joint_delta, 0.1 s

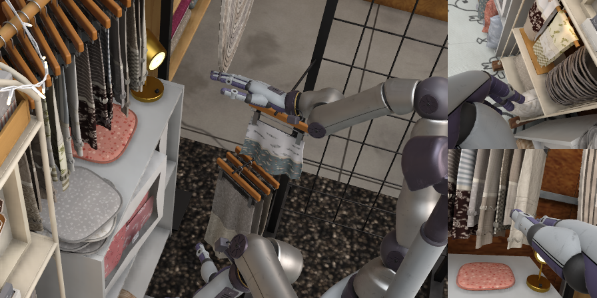R joints 3 10 129 -23 -27 24, 555 -253 217, 48 44 -76, 88 -16 45, 38, tips 73 106 86, 33 156 109, 6 166 116, -22 155 112. L joints -30 -13 129 125 -61 -3, 336 209 256, 77 -30 -56, 11 -81 58, 106, tips 17 12 136, 28 -115 137, 6 -116 138, -18 -116 134. Camera -78 858 1547, 33 -57 -75, -80 -60 10

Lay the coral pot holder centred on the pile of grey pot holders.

R500500500500500500494t492505498i499492505m500497502r501499500
